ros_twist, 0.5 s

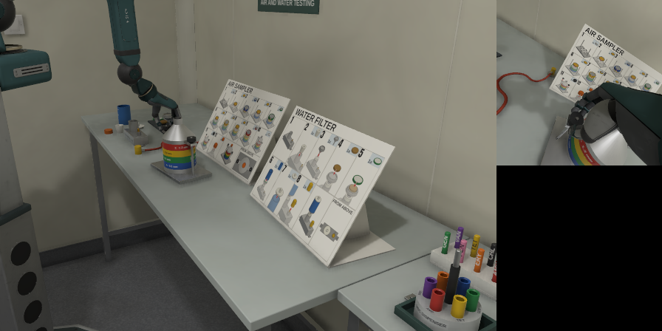R 481 -226 993, 15 14 -98, 69 -72 0, 21, tips 12 29 124, 24 64 126, 7 66 125. Base. Camera -800 -1024 1412, 87 33 -36, 36 -93 0

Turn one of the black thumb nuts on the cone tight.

twist: {linear: {x: 0.000, y: 0.000, z: 0.000}, angular: {x: 0.00, y: 0.00, z: 0.00}}
gripper: {position: 0.038}
thumb: {thumb_x: -0.014, thumb_y: -0.062, thumb_z: 0.014}
index: {index_x: 0.003, index_y: 0.045, index_z: 0.007}
middle: {middle_x: 0.002, middle_y: 0.041, middle_z: 0.008}
cmd_vel: {linear: {x: 0.000, y: 0.000}, angular: {z: 0.000}}
